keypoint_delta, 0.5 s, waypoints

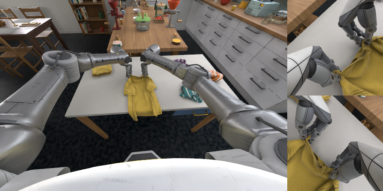R 10 565 647, 3 94 -34, -42 32 85, 1, tips 17 40 136, 25 56 136, 7 57 137, -11 51 132. L -122 567 635, 3 94 -35, -26 -33 -91, 0, tips 17 -43 135, 27 -57 137, 6 -48 133, -11 -51 132. Base. Camera 1413, 0 80 60, 100 0 0

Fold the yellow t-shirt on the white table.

R500500499498501504502498497t503526490i497484494m499491496 L500500500499498495501501503t502478491i495516493m500502499 B600500502
